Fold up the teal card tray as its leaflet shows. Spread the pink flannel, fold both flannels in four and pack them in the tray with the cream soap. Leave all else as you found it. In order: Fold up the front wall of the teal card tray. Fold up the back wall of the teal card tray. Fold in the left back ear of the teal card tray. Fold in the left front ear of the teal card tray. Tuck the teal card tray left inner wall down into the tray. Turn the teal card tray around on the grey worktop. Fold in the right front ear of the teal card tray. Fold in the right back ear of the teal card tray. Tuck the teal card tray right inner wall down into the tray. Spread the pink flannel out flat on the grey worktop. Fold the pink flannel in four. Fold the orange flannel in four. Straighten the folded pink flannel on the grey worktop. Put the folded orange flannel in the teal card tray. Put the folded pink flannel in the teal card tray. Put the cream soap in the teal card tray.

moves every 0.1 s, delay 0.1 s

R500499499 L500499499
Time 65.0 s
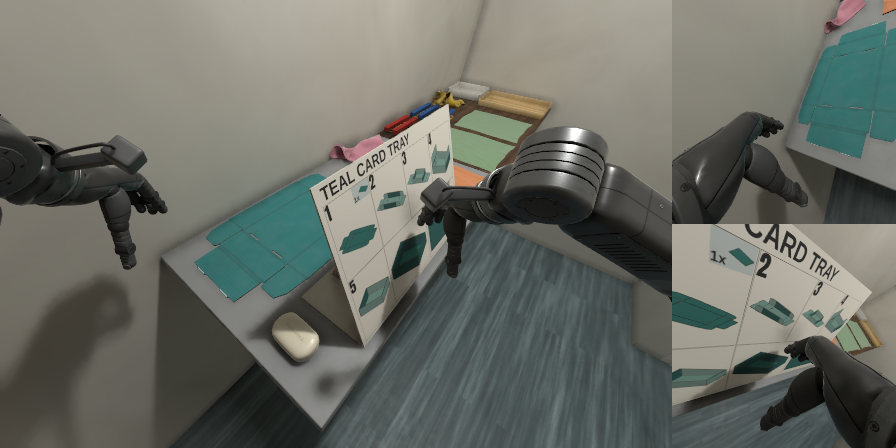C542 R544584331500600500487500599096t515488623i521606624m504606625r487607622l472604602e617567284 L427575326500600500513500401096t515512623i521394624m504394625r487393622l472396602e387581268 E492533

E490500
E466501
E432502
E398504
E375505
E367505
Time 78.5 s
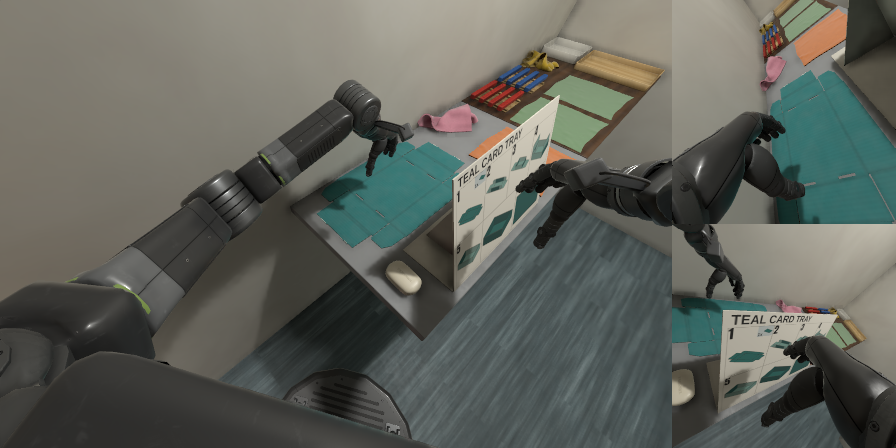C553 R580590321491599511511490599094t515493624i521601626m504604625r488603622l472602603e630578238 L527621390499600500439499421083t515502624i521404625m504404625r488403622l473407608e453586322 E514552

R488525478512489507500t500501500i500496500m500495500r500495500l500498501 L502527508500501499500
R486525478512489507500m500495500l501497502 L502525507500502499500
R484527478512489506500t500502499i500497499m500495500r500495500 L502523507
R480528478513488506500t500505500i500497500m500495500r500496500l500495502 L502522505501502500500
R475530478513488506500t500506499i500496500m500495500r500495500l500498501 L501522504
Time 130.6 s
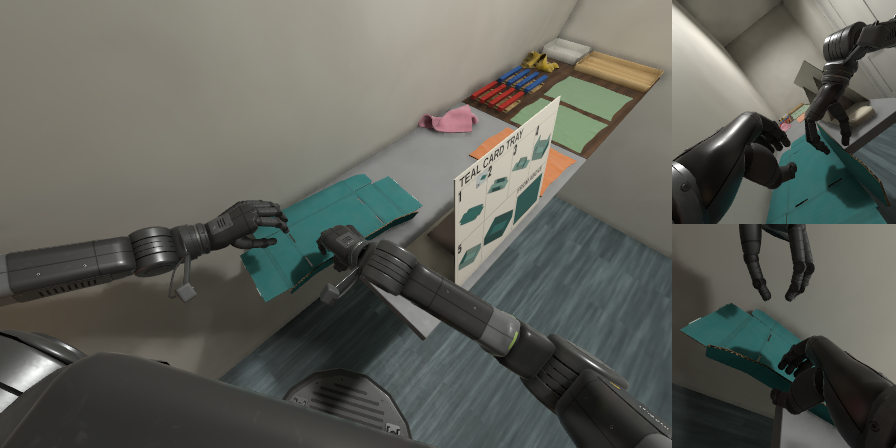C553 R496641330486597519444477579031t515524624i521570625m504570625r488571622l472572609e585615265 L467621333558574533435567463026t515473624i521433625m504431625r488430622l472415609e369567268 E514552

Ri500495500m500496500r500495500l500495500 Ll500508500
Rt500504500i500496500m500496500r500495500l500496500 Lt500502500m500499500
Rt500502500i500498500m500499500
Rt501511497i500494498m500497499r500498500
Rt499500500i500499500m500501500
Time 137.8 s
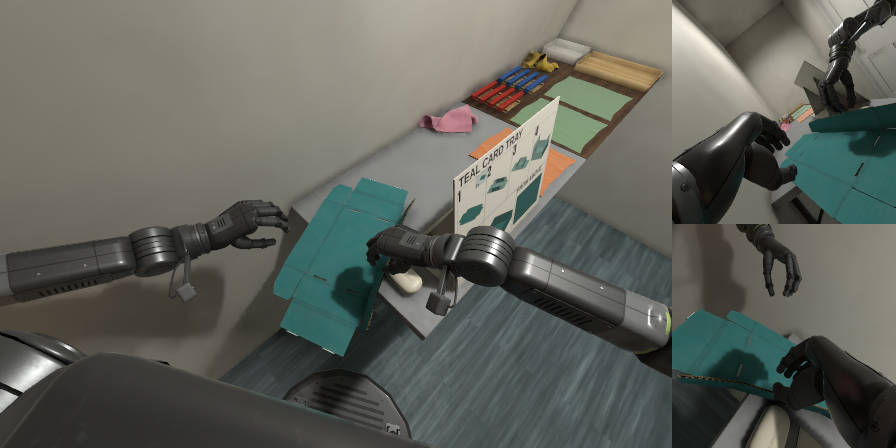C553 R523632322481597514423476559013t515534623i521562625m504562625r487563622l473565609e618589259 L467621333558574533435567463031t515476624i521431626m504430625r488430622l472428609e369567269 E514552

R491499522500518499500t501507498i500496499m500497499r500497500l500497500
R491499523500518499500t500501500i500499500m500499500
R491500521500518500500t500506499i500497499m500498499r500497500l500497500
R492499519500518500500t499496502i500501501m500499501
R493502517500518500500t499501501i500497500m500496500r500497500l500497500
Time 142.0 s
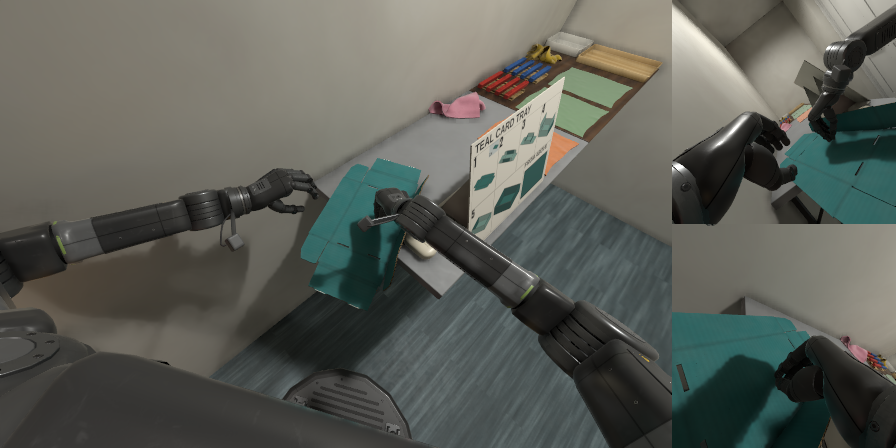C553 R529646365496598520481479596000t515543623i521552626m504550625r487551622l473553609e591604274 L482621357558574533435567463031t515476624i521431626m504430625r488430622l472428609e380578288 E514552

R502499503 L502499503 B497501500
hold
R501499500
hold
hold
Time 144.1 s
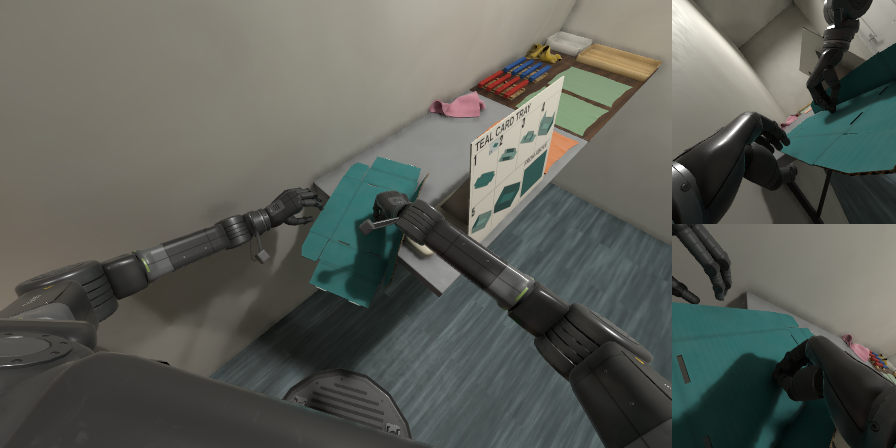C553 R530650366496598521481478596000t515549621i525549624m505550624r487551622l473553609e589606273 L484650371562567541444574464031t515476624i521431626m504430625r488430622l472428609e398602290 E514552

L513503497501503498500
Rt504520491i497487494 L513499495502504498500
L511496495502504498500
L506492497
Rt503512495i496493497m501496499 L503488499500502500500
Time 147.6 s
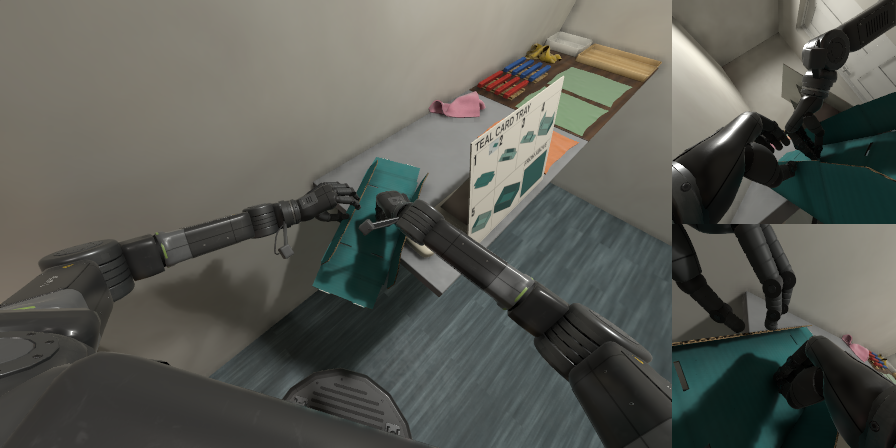C553 R530650366496598522481478596000t512542620i522548625m503549624r487551622l473553609e589606273 L508636362571564528440577477026t516471624i521431626m504430625r488430622l472428609e402599299 E514552

Rt502515495i499494497m500500501 L506504494
Rt504524490i498489494m500497499 L507506494t503506501
Rt504523490i498489494 L507508495t503506501
Rt505522491m501496499 L507509496
Ri499490495 L507510496t504506500
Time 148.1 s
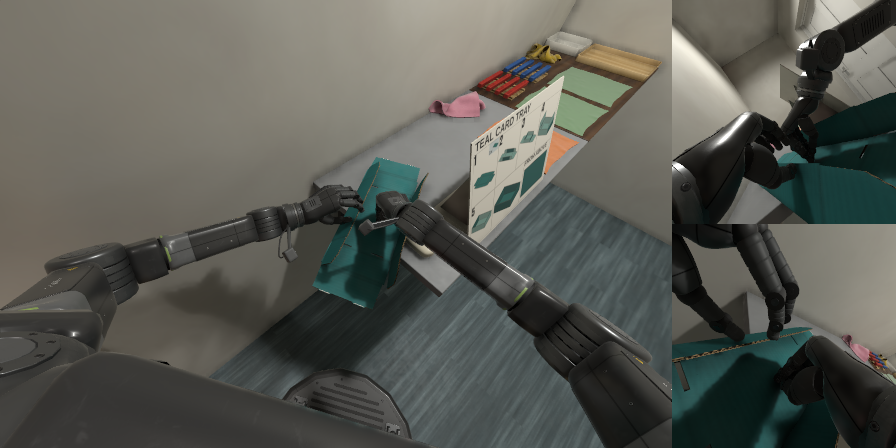C553 R530650366496598521481478596000t511547620i519546624m502549624r487551622l473553609e589606273 L510637360572564528440577477029t514474624i521431626m504430625r488430622l472428609e403600298 E514552

Rt507521491i501491495m502495498 L506509496
L506509497t505507501
Rt507521490 L506509497
Rt505512495i500494497m502496499 Lt506508502
Rt503503499i500498500m501498500 Lt506509502
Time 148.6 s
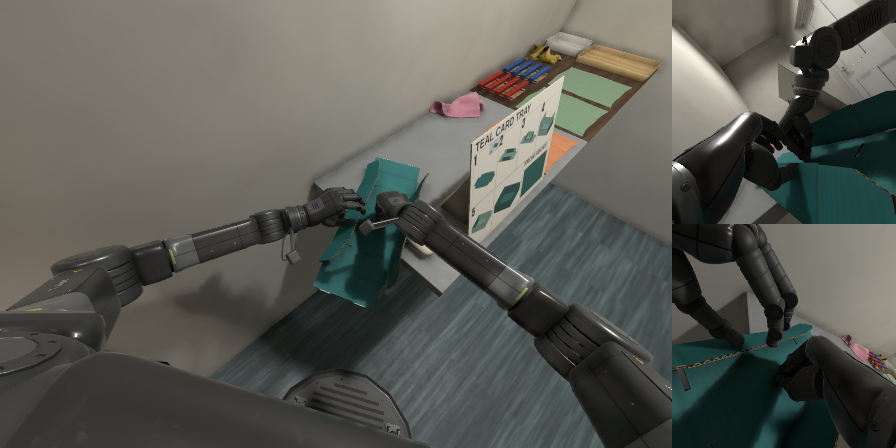C553 R530650366496598521481478596000t512550620i521547624m502551624r487551622l473553609e589606274 L511638360571564529440577477028t513473623i521431626m504430625r488430622l472428609e405602298 E514552

Rt502495501i500503501m501500501 Lt507510502
Rt501495501i500502501m500500501 Lt507511502
Rm500501501 L504507498t508511502
L503504499t508512502
Rt502508497i500496498m500499500 L500501500
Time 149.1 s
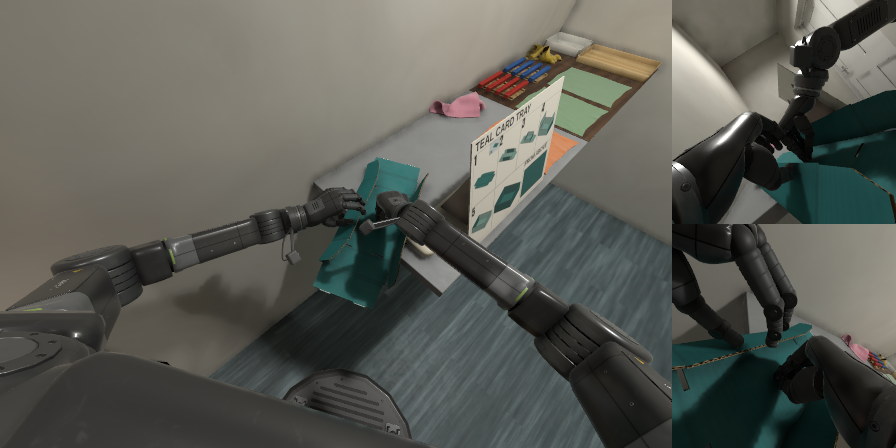C553 R530650366496598522481478596000t512546621i522549625m503551624r487551622l473553609e589606274 L511638360571564529440577477028t514474623i521431626m504430625r488430622l472428609e405602298 E514552

Rt504518492i499490495m500496498 L496498501t508512502
Rt504522490i498488494m501494498 L492496502t508511502
Rt505520490 L488495503
Ri497494496 L486495505t503505501
Rt504518491 L484497505t501502500
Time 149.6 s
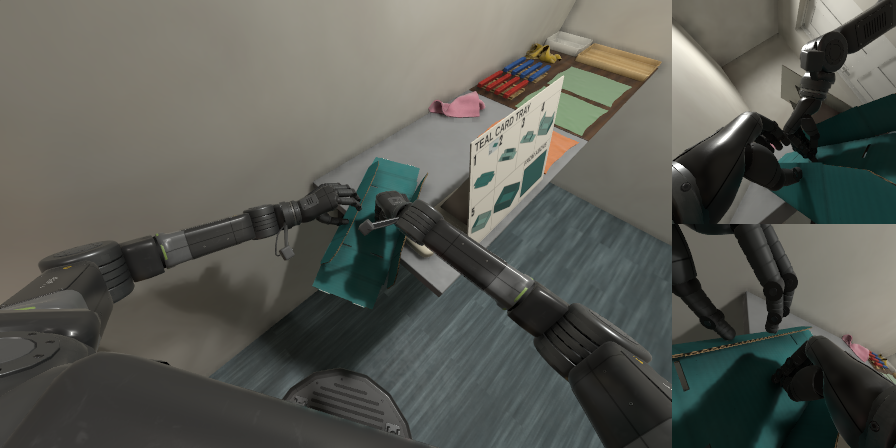C553 R530650366496598522481478596000t514551620i524543623m503551624r487551622l473553609e589606273 L507635361571564528440577477038t520483626i521431626m504430625r488430622l472428609e402599298 E514552

Rt504517492i495494496m502493497 L484498506t499500500
L484500506t499498500
Rt502507497i498495498m501496499 L485502507t498496500
Rt501498500i501498500m500498500 L485504506t497495499
Rt500490503i502502502m500500501 L486506506t497495499
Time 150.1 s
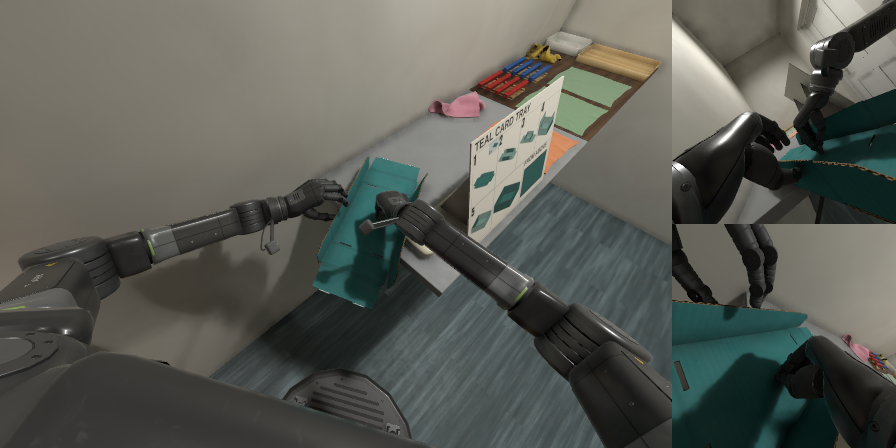C553 R530650366496598522481478596000t514555619i521547624m503551624r487551622l473553609e589606274 L499635364571564528440577477037t518482626i521431626m504430625r488430622l472428609e398596298 E514552

Rt499490502i501503501 L488506505t497496499
L492505504
Rt498492502i501503501 L496502502t499498500
Rt498493501i502504501 L499501500
Rm500502502 Lt500499500
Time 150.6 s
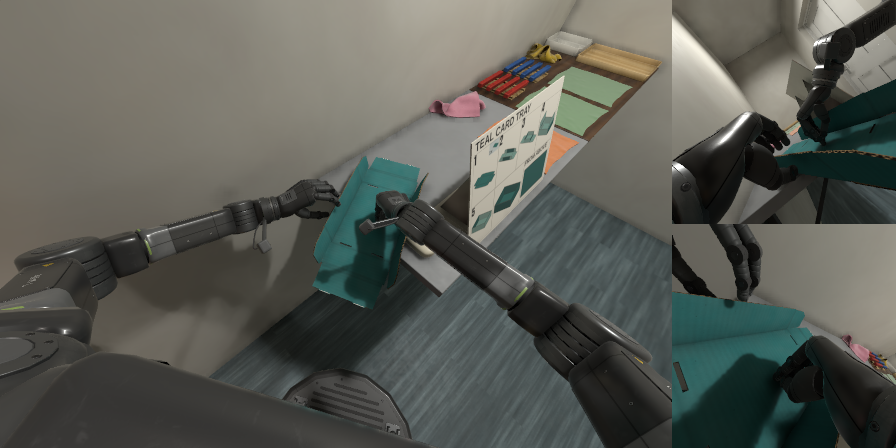C553 R530650366496598522481478596000t514551618i523547625m503550624r487551622l473553609e589606273 L495638366571564528440577477032t515477625i521431626m504430625r488430622l472428609e398595297 E514552

Rt497493501
Rt497493501i502505502m499502502
Rt496493501i503506502 L499499496i500499500
L496499491
L492499483500499501500t500501500i500499500m500499500r500499500l500499500
Rt496493502 L490499475500498501500
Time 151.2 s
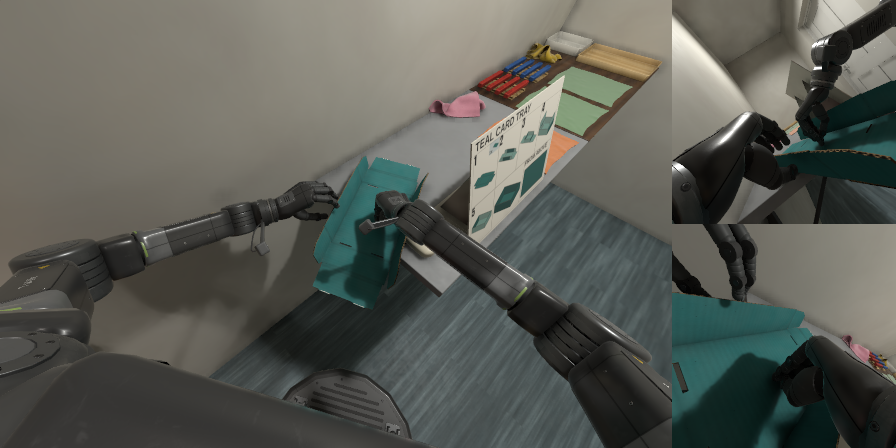C553 R530650366496598522481478596000t514550617i524547625m503549624r487551622l473553609e589606273 L494638364571564528440577476032t515476625i521430626m504430625r488430622l472428609e396595296 E514552

Rm500503502 L488499471500498501500t500502500i500499500m500498500r500498500l500498500
L490499471500498501500m500499500
L491500473500498501500i500498500m500499500
Rm500502502 L493502474500498500500
L494504476500498499500t500501500m500499500r500499500l500499500
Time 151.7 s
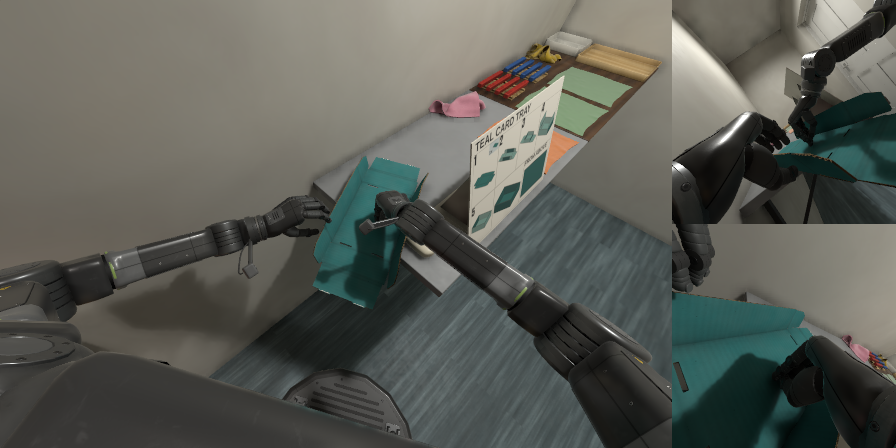C553 R530650367496598522481478596000t514549617i524547625m503549624r487551622l473553609e589606273 L488638351569566531440575474035t515478625i521428626m504428625r488428622l472426609e388594286 E514552

L496504477500498499500
L500504479500497499500m500499500
L505502482501497499500
L511499486500497499500
L517495489500496500500
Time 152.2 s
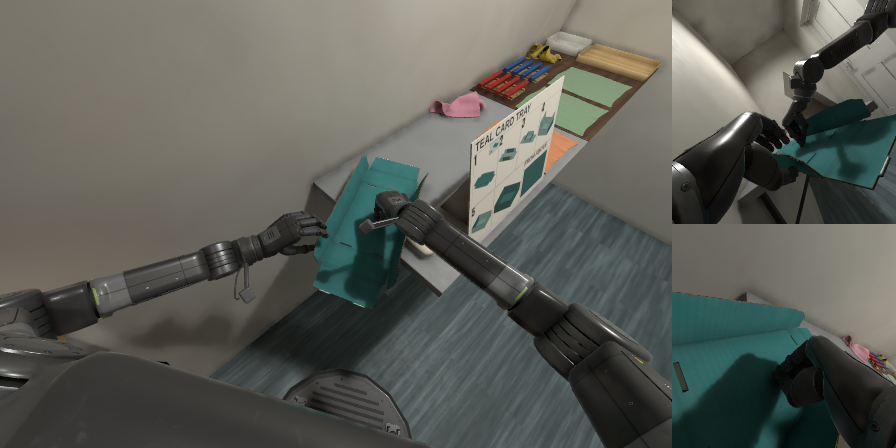C553 R530650367496598522481478596000t514549617i525550626m503549624r487551622l473553609e589606273 L488640341569564534442577472037t515479625i521428626m504427625r488427622l472425609e385597276 E514552

Ri501503501 L520494493500495500500
L523493495500495500500
L522494499500495500500
Ri500501500m500501501 L522494503500494500500
Ri499499500 L521495506500494500500
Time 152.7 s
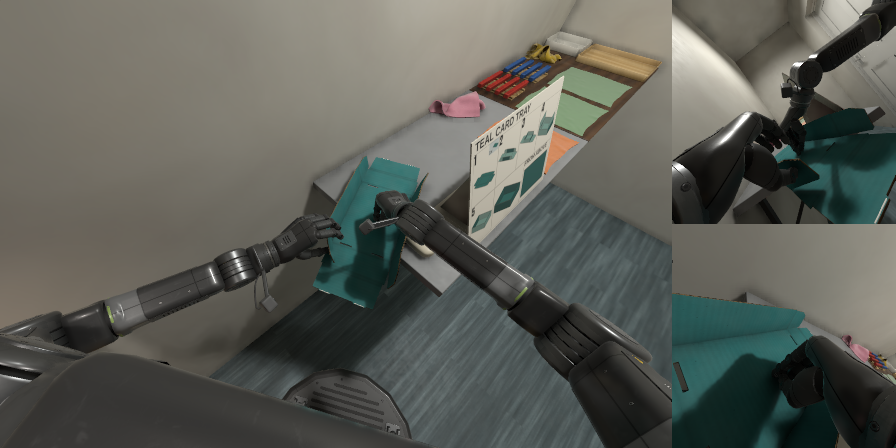C553 R530650367496598522481478596000t514548617i526552626m503549624r487551622l473553609e589606274 L497637339566564539445577467038t514480625i521427626m504427625r488427622l472425609e389606271 E514552

Ri498499500 L521494509500494500500
Rt495496502i497498500m501501501 L519495512500494500500
L517496514500494500500t501499499
Ri499498499 L514498516500494500500
L512499518501495500500
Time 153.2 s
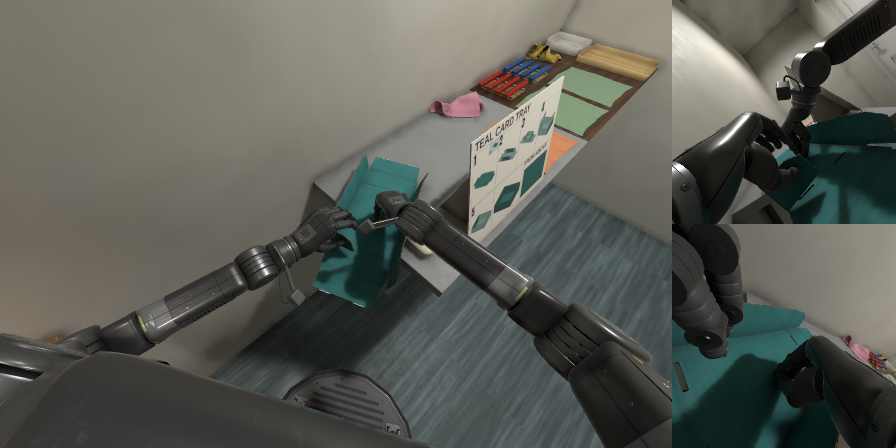C553 R530650367496598522481478596000t514547618i524553626m504549624r487551622l473553609e589606274 L505635343562564545448576462038t515480625i521427626m504427625r488427622l472425609e400616268 E514552

L509500520501495500500t501498500
Ri499497499 L506500521500494500500
L503501521500494500500
L501501521500495500500
Ri499496499 L498502519500496500500t499499500
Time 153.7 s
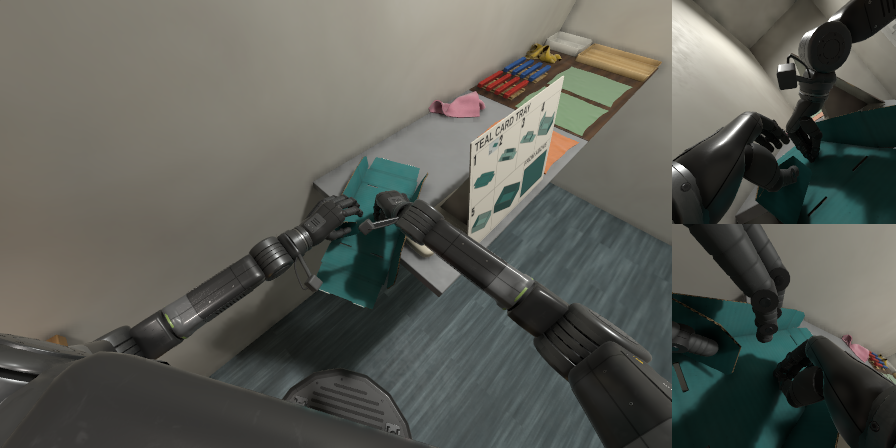C553 R530650367496598522481478596000t514547618i524553626m504549624r487551622l473553609e589606274 L508635354557564551452577457037t516479624i521427626m504427625r488427622l472425609e409621270 E514552

L497502515500497500500
L497502509
hold
L500500501t498500500
Lt498501500
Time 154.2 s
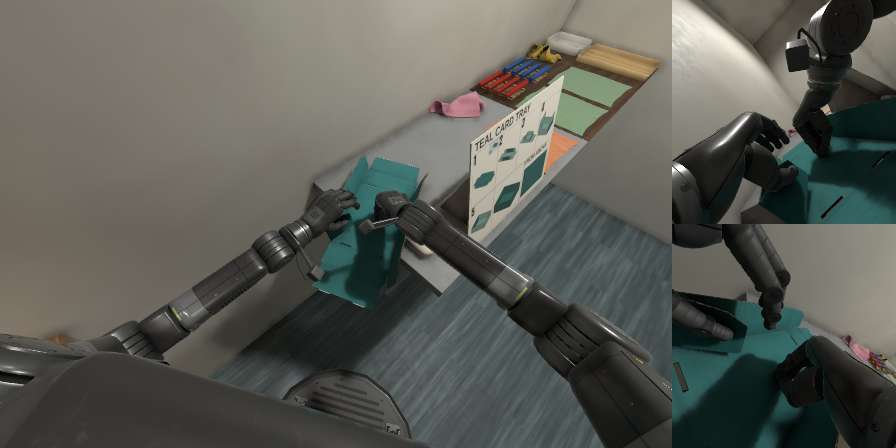C553 R530650367496598522481478596000t514547618i524552626m504549624r487551622l473553609e589606273 L507636359556564553454577456036t516478624i521427626m504427625r488427622l472425609e412622272 E514552

hold
Ri498497499 Lt499501500
L501499499
L502498495500501500500
L503498490500502500500t499502501
Ri500497499 L503498484500504500500
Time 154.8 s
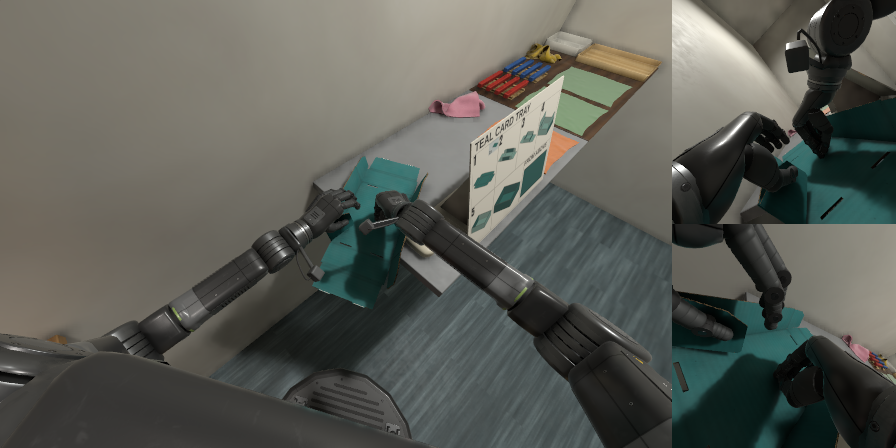C553 R529650367496598522481478596000t514547618i523552626m504549624r487551622l473553609e589606274 L507636359556564553454577456037t515479624i521427626m504427625r488427622l472425609e411622272 E514552

L503497480500506500500
L500497478500506500500
L497498477500505500500t500500499
L493499477500504500500
L490500478500504500500t501499500
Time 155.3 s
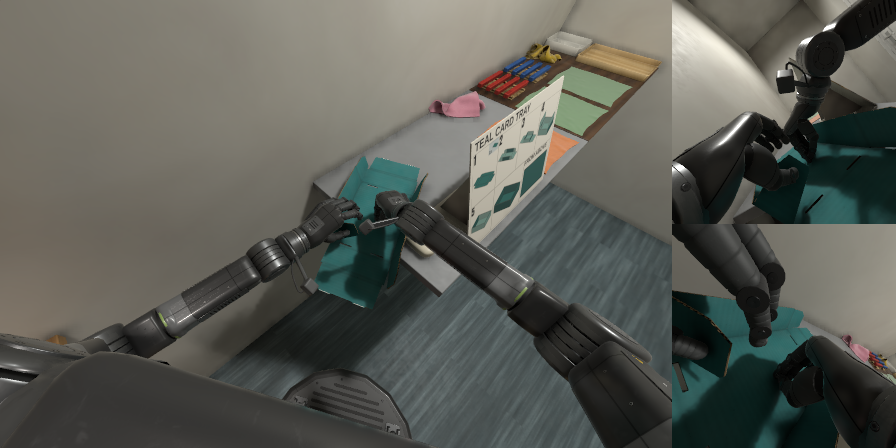C553 R530650367496598522481478596000t514547618i523552626m504549624r487551622l473553609e589606273 L508635349560564548450577460038t514480625i521427626m504427625r488427622l472425609e406620270 E514552

L486501481500505500500t501499500
L483502484500505500500
L484502489500504500500
L488503493
L494502496
